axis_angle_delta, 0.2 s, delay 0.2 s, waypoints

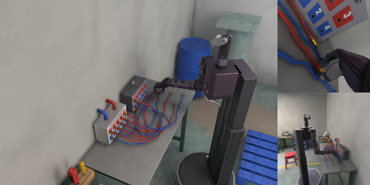R 363 -502 19, -13 -29 -95, 82 -57 6, 22, tips 13 22 105, 20 57 106, 5 57 105, -8 34 56, -18 33 50. Base. Camera 683 1366 1508, -6 -78 -62, -99 10 -3

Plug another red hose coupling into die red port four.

position: 0.6 -0.4 -0.1; gripper: 2.3; thumb: 0.0 0.0 0.0; index: 0.0 0.0 0.0; middle: 0.0 0.1 0.1; ring: 0.0 0.0 0.0; little: 0.0 0.0 0.0
